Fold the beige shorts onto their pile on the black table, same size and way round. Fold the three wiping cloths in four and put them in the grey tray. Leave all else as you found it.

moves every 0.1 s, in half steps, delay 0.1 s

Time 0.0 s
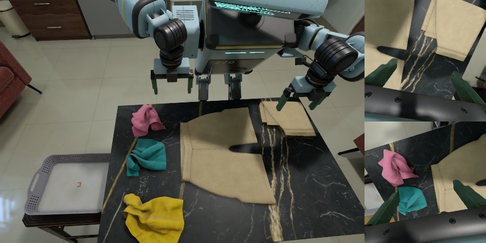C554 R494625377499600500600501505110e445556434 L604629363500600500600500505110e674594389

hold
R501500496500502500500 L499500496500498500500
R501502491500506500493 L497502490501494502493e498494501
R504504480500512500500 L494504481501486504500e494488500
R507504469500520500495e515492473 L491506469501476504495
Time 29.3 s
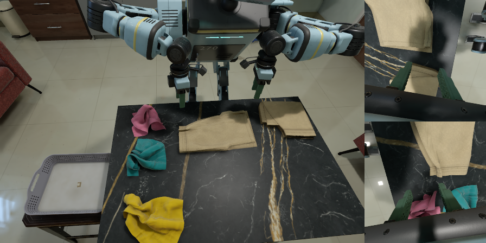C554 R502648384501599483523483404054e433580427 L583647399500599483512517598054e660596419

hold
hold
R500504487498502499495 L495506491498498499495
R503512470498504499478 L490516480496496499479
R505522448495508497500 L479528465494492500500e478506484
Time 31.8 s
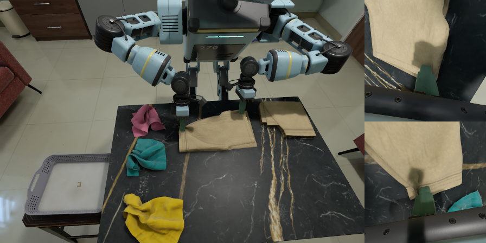C554 R504674368502593463505463407000e438592417 L573674393502593462494538592000e648610411

R498502528 L497502526
R498502528 L498500528
R499500530 L499498530
R498496528 L497498530502500499500
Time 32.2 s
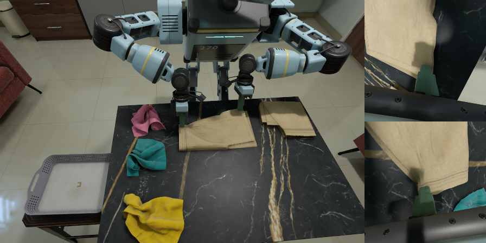C554 R504674374503593463505463407000e436592419 L573674399502593462494538592000e647610410

R497492524502502499500 L497494526504502499500
R496480516510510499500 L499482517510510497500
R497464509518516497500 L502470506516516497500
R497444505520518496500e495480512 L504456499520518496500
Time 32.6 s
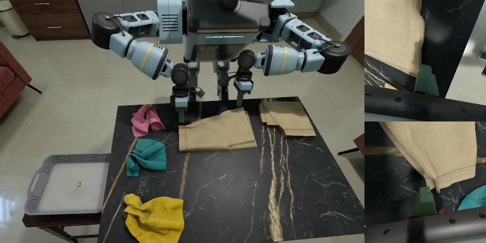C554 R503671379502594467500467406000e435589420 L573671404502594467500533594000e648607411

R495436504519516494500 L505448496520516496500
R494444502513512496500 L503454497513512496500
R496460501508508500500 L501468498510508497500
R500480500504504501500 L501484498
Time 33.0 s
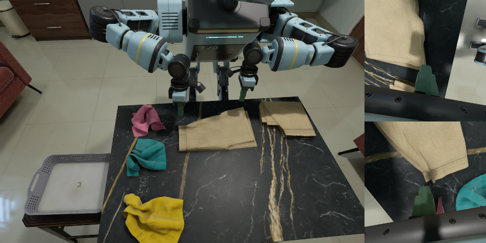C554 R502659379502598478489478403000e434585423 L573661403502598478510522597000e650602412

hold
hold
L500500500
hold
R500492500e508470506 L500490500e502504499
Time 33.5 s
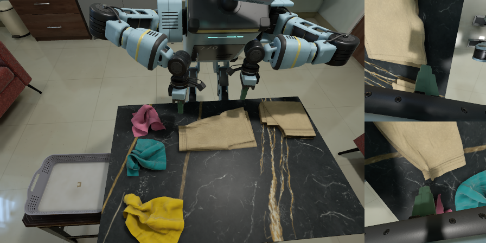C554 R502658379501598479488479403000e434584423 L574660403502598479511520597000e650602412

R500476500e518434511 L500476500e502510501
R500458500e522414516 L500460500498500501500e501504502
R502448499e524410518 L500450500e499496504
R500454500e519424515 L500454500e499490504
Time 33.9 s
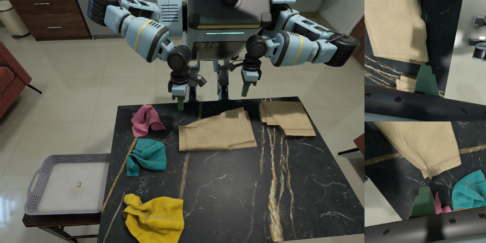C554 R502649379501598479488479403000e439568426 L574652403502598478511521597000e650602413

R500460500e516436512 L499460498e497484505
R500464500500500500500e513444509 L500464500e497482505
R500460500e514442510 L500460500e497480505
R500462500e515444508 L500462500e497480505
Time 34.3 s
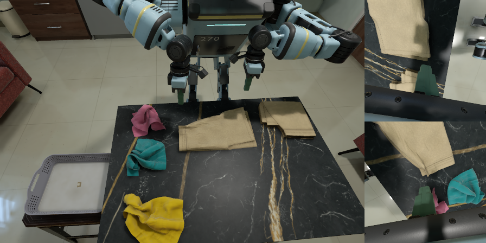C554 R502641379501598479488479403000e442555429 L574643403502598478511521597000e650598414

R500462500e515444508 L500464500e497480505
R500462500e519440507 L500462500e497480505
R502470501e522442504 L500470500e496484507
R502486501502500499500e521456500 L500486500502500499500e497498505
